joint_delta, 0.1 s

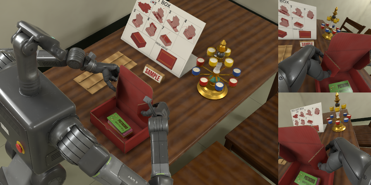R joints 32 50 -44 117 50 -42 71, 461 -92 156, 1 75 -66, 100 -2 0, 27, tips 15 18 124, 15 76 125, 6 44 74, -10 41 66, -21 39 60. L joints 31 50 -43 119 45 -42 75, 457 93 155, 4 -75 -66, -100 -5 0, 27, tips 15 -18 124, 15 -76 125, 6 -44 75, -10 -40 66, -21 -40 59. Torso joints 288. Base. Camera -399 -896 1468, 49 49 -72, 74 -67 5

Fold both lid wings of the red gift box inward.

R445472539532388477599498t500500500i500496500m500500500l500500500 L446468538530391470593498t500500500i500505500m500500500r500500500l499500500 B500500500
